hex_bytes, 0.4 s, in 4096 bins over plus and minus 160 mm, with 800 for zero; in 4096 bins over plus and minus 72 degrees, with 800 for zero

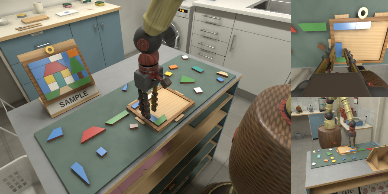R -2 485 517, 0 100 1, 73 0 69, 32. Camera 545, -2 63 77, 100 4 0

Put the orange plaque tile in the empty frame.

A03BD177A8018028919BD
